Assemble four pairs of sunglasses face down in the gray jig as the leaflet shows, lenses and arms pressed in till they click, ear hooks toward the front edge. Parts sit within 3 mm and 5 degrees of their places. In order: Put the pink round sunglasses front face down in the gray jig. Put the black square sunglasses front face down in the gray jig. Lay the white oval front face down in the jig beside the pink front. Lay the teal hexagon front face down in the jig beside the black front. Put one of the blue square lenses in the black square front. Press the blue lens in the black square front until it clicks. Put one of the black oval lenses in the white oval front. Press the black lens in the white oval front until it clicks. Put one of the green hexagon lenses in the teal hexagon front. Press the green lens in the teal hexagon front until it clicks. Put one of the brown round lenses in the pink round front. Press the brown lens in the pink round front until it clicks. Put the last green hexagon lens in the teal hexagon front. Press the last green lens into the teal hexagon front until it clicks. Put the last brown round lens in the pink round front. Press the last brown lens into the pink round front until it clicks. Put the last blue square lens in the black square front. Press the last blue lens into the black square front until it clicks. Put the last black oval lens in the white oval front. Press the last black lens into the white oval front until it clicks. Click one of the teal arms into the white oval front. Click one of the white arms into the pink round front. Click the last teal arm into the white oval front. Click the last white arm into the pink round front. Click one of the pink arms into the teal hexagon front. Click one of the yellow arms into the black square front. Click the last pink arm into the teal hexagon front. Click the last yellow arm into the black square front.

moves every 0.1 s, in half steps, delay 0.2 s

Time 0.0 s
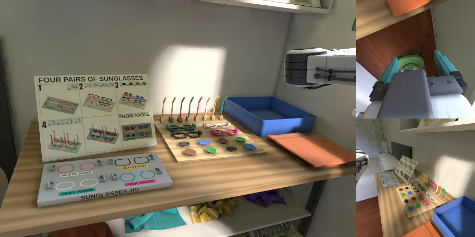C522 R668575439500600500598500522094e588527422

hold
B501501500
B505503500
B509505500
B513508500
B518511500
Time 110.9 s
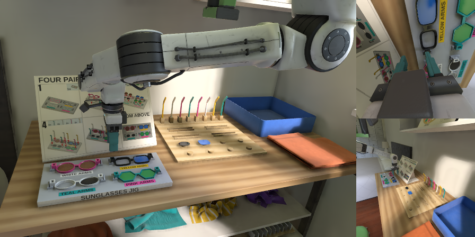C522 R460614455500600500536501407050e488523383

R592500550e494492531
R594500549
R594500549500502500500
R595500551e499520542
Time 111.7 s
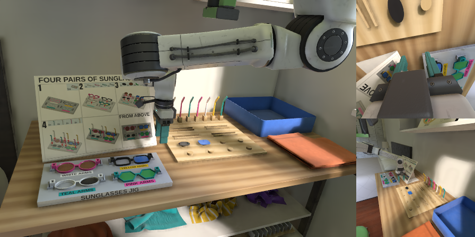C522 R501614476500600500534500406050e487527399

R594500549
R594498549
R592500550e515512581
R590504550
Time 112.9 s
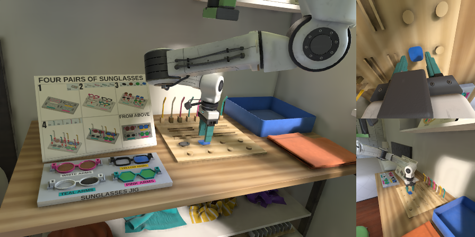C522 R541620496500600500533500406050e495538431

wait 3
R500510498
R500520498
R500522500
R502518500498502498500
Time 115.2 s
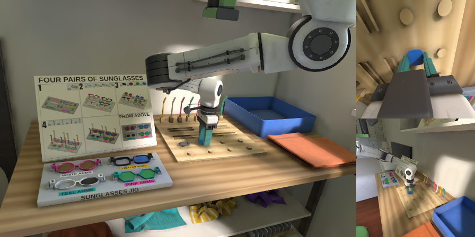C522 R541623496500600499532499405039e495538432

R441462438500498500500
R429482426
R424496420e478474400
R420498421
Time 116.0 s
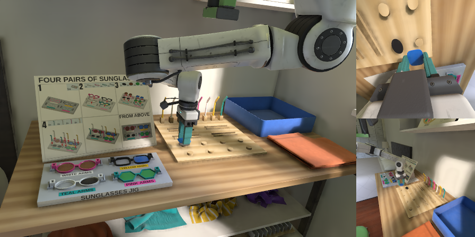C522 R513614470500600500533500406039e487527395

R401500445e507482439
R401498449500498500500
R401498447
R401500447
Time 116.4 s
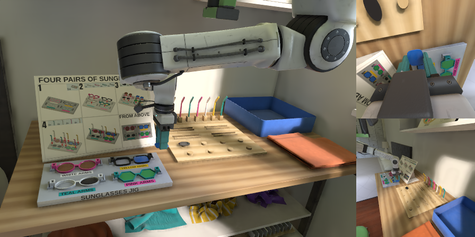C522 R492614458501600499534499406039e488524381

R408506450
R419516457e506506483
R442522468500498502500e503508494
R472526483
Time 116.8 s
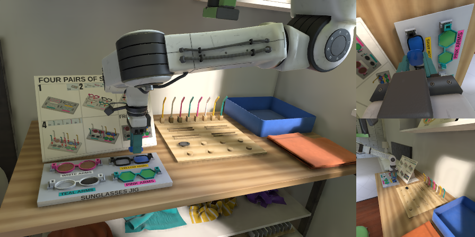C522 R471615448501600499535499406039e490524374

R493522495
R500512500
R500504500
hold
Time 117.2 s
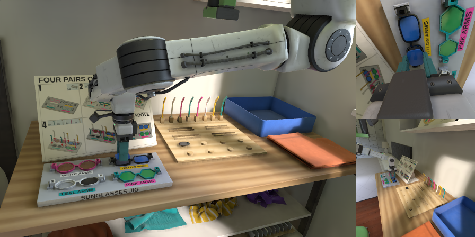C522 R465620445500600499535499407039e490527374

hold
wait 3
R502502500
R502506500
R502510500502502500500
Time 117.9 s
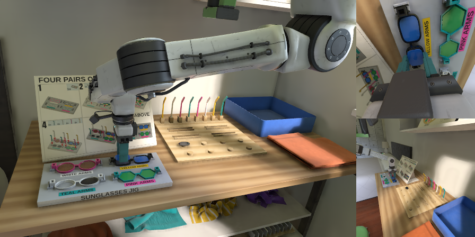C522 R465621445500600499536499407039e490527374

R500510500
R500510500500500500500
R500508502
hold
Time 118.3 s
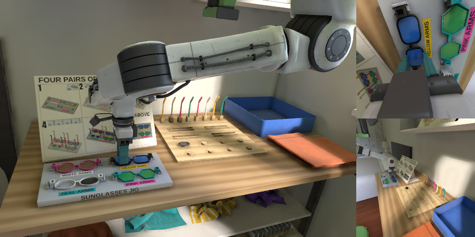C522 R465623445500600500535500406039e491529374

hold
R500500500500500500510
hold
hold
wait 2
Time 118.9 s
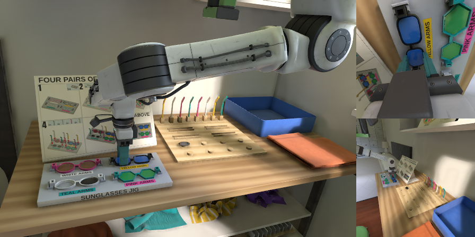C522 R465623445500600500535500406043e491529375

hold
hold
R495496513
R489492525
R488496532
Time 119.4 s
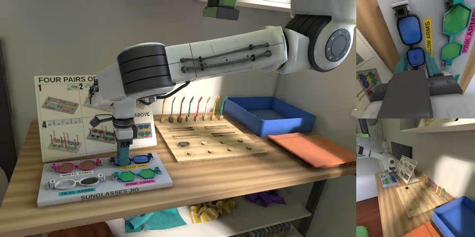C522 R465623445500600500535500406049e490529376

R489504529
R494510519
R499514506
R500514500
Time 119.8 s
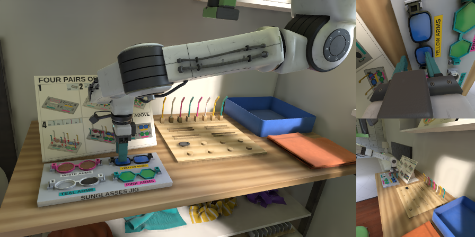C522 R463623451500600500535500406049e489531381

R500520500
hold
hold
R500498500502500502494e499492494
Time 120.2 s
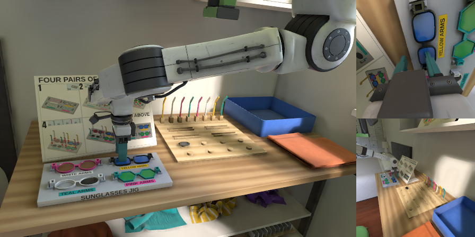C522 R463624452501600499535499406050e489531382

R504478502e497478490
R521452512
R545442521
R570462534500502500500
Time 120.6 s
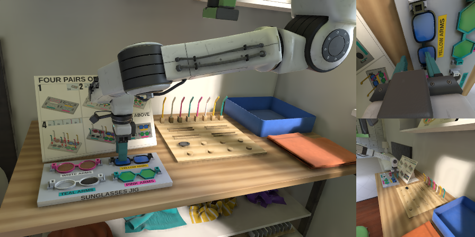C522 R464621452500600499535499406048e489527381

R585484542e494488519
R594496547e494498531
R594500545e493500541
R596500547500502498500e493504547
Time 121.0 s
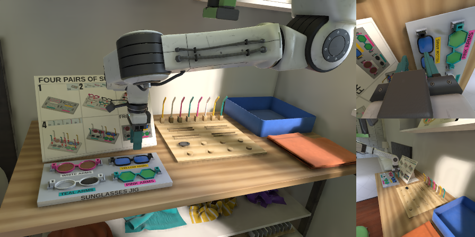C522 R480614459500600500535500406044e487524385

R594500547e495510547
R594500547e496510555
R592500550
R585500559500502500500
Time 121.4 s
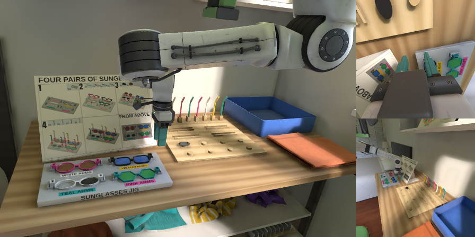C522 R500614469500600500534500406044e487525395

R572502568
R548512567
R523522560
R506526536
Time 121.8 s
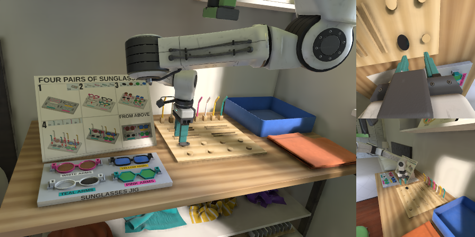C522 R518615482500600500533500406044e488530412

R501522512
R500514500
R500508500
Re498492502
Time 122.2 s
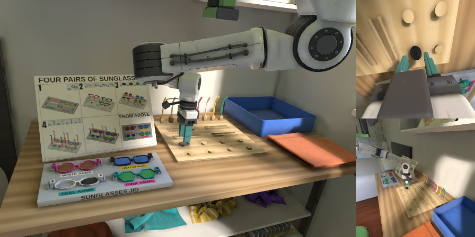C522 R519620489500600500533500406044e490533417

hold
hold
hold
hold
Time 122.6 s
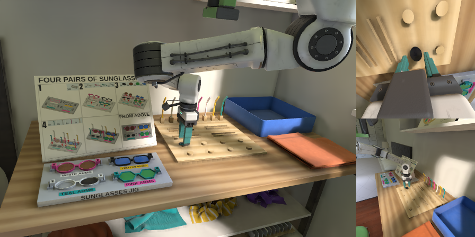C522 R519621489500600500533500406044e490532417

R502508500
R502518500
R502522498
R500518498
R500510500
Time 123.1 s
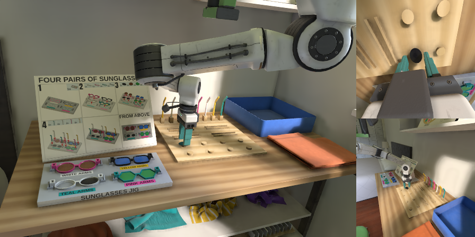C522 R520624488500600500533500406044e490534418

R500502500
R500500500500500502500
hold
hold
